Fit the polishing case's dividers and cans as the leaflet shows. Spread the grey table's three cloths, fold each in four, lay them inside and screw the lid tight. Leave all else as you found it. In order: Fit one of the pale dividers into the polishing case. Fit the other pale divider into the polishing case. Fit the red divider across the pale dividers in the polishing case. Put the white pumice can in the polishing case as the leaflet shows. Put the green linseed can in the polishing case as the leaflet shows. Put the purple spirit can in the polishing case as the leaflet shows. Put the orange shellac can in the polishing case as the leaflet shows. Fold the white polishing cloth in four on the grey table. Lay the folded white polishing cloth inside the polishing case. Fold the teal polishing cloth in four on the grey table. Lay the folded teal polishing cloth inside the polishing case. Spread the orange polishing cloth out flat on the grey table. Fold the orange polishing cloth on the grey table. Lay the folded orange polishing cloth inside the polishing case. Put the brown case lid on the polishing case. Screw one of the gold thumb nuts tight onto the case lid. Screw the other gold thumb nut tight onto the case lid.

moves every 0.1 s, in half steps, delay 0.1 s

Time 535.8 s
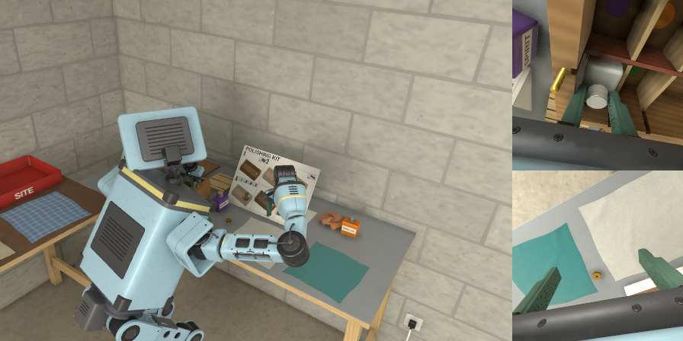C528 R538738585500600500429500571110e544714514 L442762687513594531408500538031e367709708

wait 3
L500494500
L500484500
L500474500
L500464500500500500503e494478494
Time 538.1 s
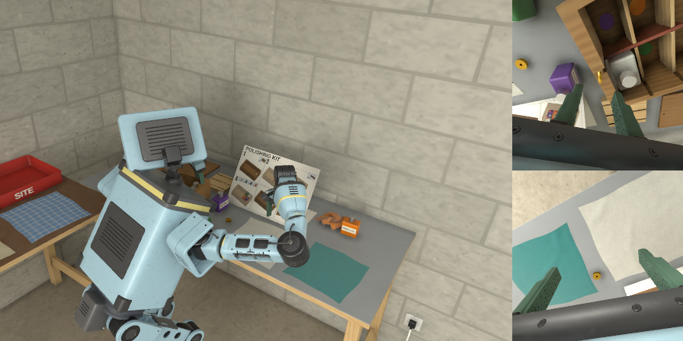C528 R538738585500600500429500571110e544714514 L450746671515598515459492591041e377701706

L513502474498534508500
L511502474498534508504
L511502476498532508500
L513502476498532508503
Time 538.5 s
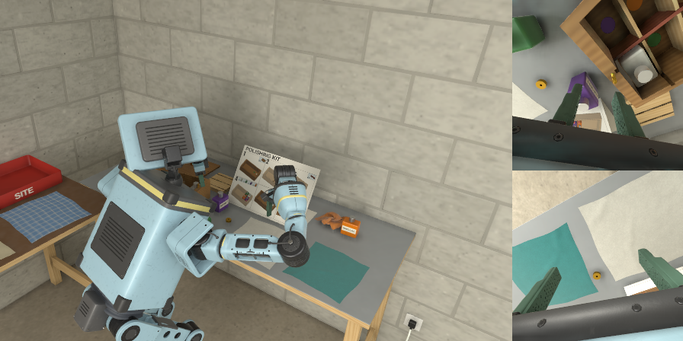C528 R538738585500600500429500571110e544714514 L452747666513599511481492598045e383702706

L513502474496534508500e524498499
L511502474496534508500e524496497
L511502476498534506500
L511502476498534506503
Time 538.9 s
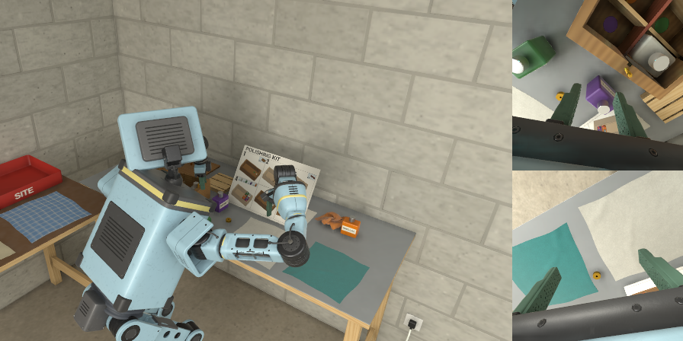C528 R538738585500600500429500571110e544714514 L454747661509599506507494600046e389701705

L511502476498532508500
L511502476498532508500
L511502474498534508500
L511502474498532506500
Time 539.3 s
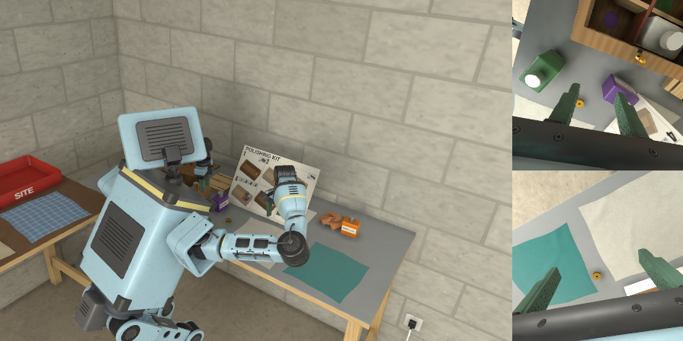C528 R538738585500600500429500571110e544714514 L457748654504600502536497593049e396702704

L509504472498528506500
L507506468498524506503
L505512460498516504500
L501516452500510502500e530492487
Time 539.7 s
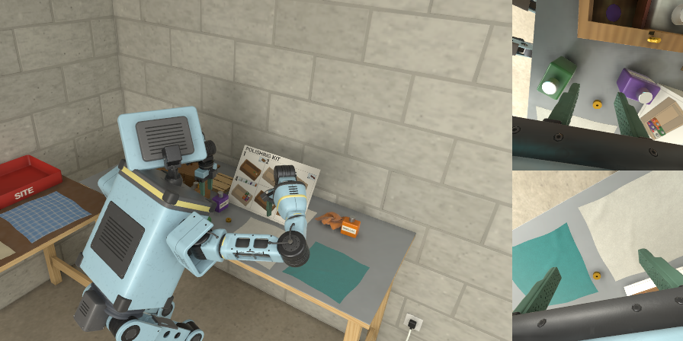C528 R538738585500600500429500571110e544714514 L458750646500600500550500587052e403703702

L499518448
L499518446
L497520448
L497522450
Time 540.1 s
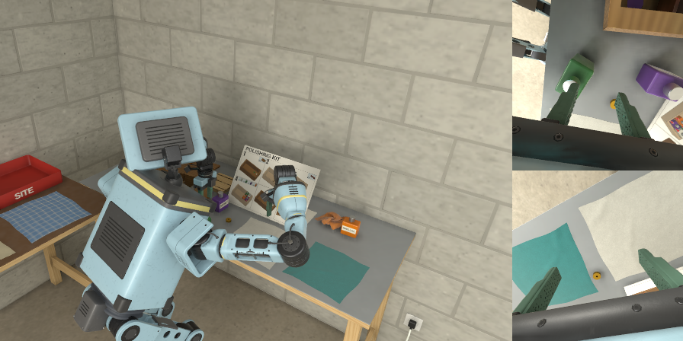C528 R538738585500600500429500571110e544714514 L458753636500600501551499586052e411701698

L497524458
L497526466
L499528478
L498528488
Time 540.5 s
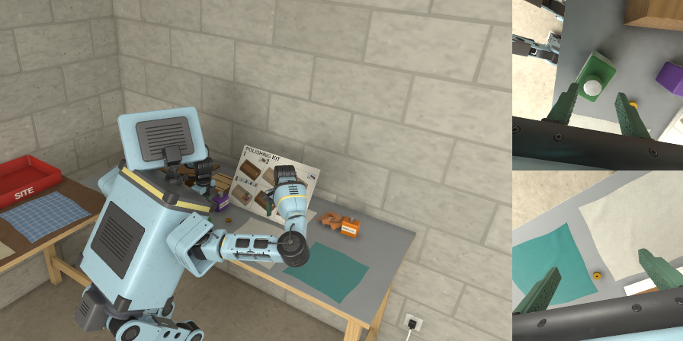C528 R538738585500600500429500571110e544714514 L457760628500600501551499586052e418702695

L498526494
L498524498e502506502
L500520500
L500512500
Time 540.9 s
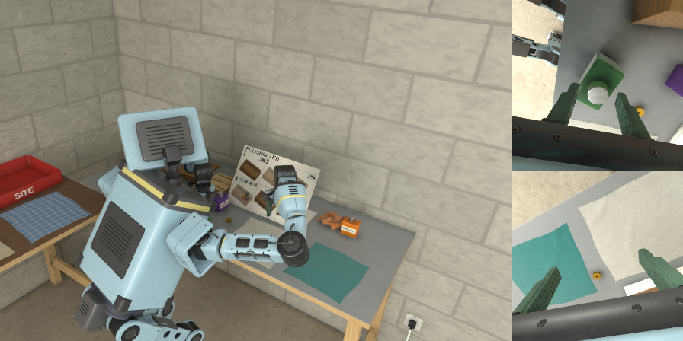C528 R538738585500600500429500571110e544714514 L457764628500600501551499586052e419704695

L500506500
L500504500
hold
hold
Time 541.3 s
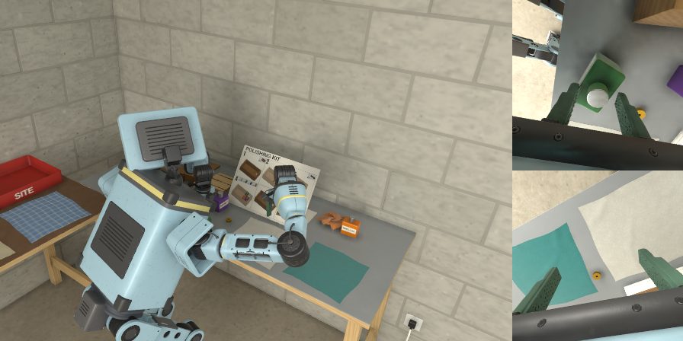C528 R538738585500600500429500571110e544714514 L457765628500600501551499586052e419705695

hold
L500500500500500500495
L498500500500500500485
hold
L498500502498500498495
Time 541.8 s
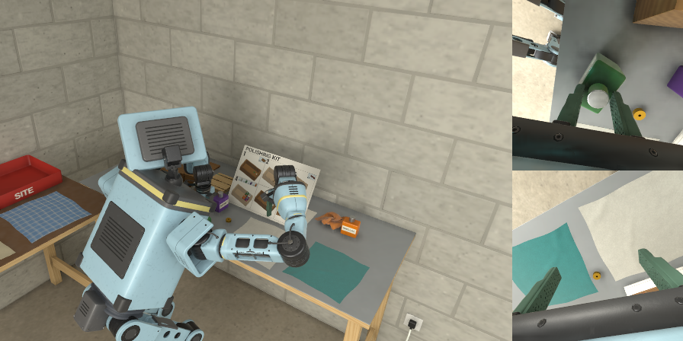C528 R538738585500600500429500571110e544714514 L457765628500600501551499586037e419705695

L498500502
hold
hold
hold
L498500500500500500468
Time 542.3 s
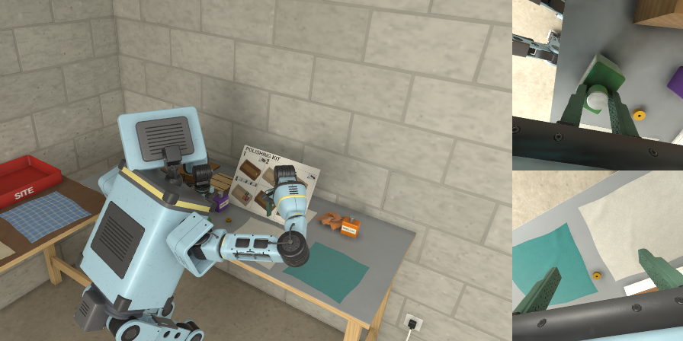C528 R538738585500600500429500571110e544714514 L456765628501600500551500586032e418705696

hold
L500500500
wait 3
L500496500
L500492502
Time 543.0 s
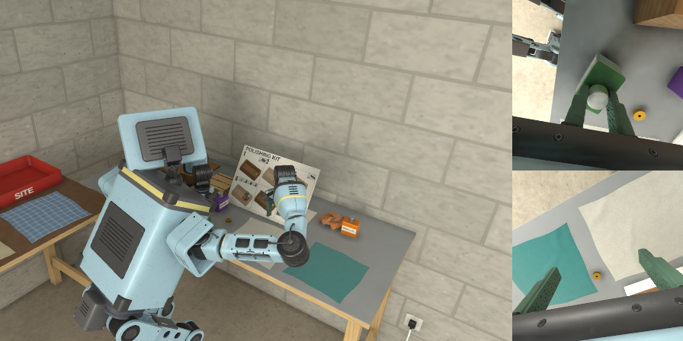C528 R538738585500600500429500571110e544714514 L456765628501600500551500586026e418705696

L502486504
L504480508
L504476516
L505472528
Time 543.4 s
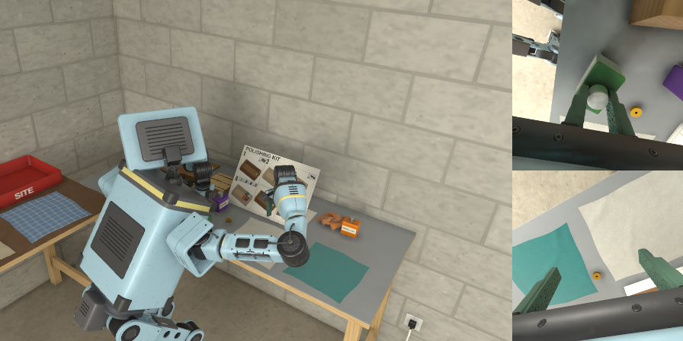C528 R538738585500600500429500571110e544714514 L457762630501600500551500586026e416704696

L507470538
L509468544
L509466546
L509462544
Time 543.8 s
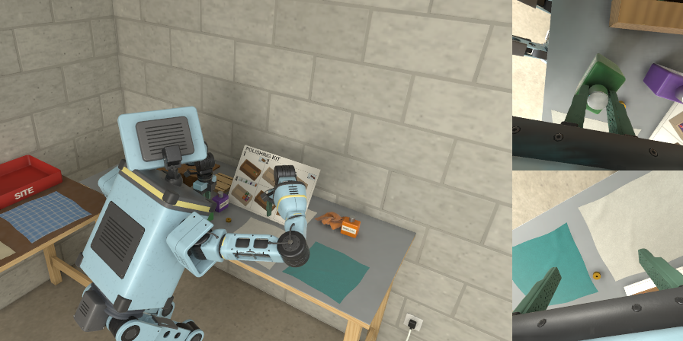C528 R538738585500600500429500571110e544714514 L459755639501600500551500586026e409703700

L507454538e476484503
L507448532e478480501
L503444526e482478498
L499442524500502500500e484478496
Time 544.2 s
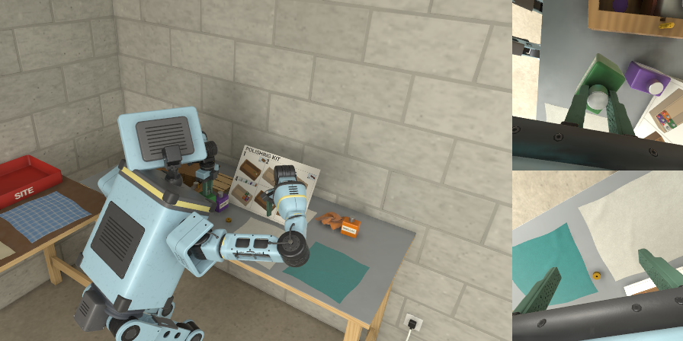C528 R538738585500600500429500571110e544714514 L460744647501600500550500586026e404700700

L491448524500508500500e482482498
L481460524500514500500
L469474525500520500500
L457484527502526500500
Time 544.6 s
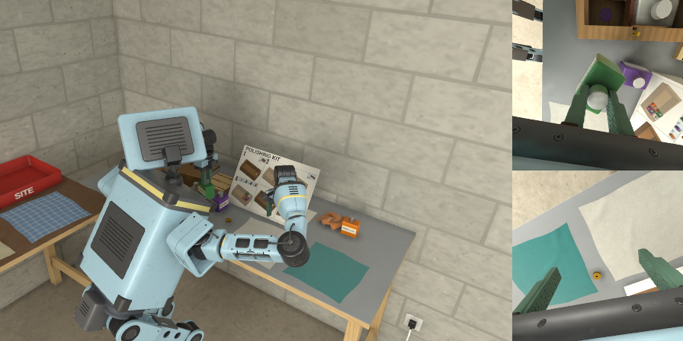C528 R538738585500600500429500571110e544714514 L456735652501600499559500581026e399698701

L449492529502532500500
L447496527500534502500
L447496527500534502500
L447496531500534500500e444516512
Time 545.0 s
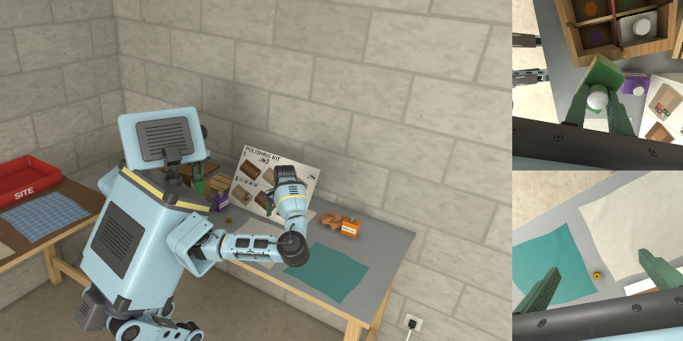C528 R538738585500600500429500571110e544714514 L445733658501600500577500563026e388702705

L451498535500534500500e436512510
L455498539500534502500e436504504
L459498545500534502500e440512504
L463498551500534500500e444522504
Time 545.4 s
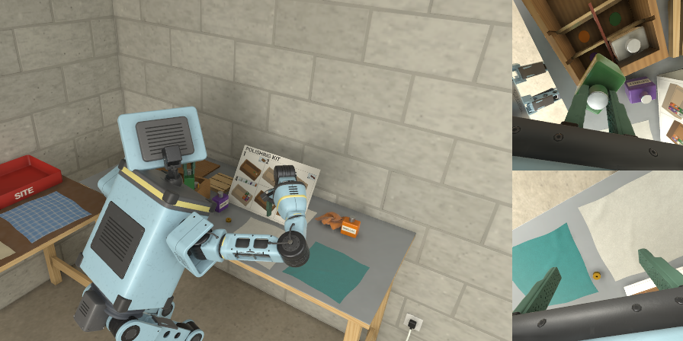C528 R538738585500600500429500571110e544714514 L435733667500600499591500541026e374705707

L466498557500534500500e442516500
L468498557500534500500e444510496
L473500553502532500500e456518499
L479502551502530500500e466520499
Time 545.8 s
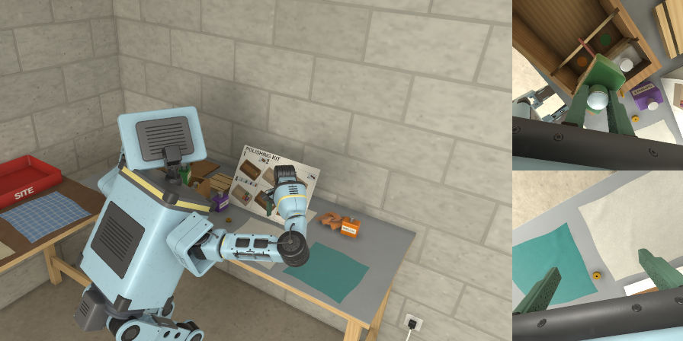C528 R538738585500600500429500571110e544714514 L428733679500600499599500516026e362709707

L489502550500528500500e474510497
L497502546500524500500e480500495
L501504536500518500500e490500498
L503504528502512500500
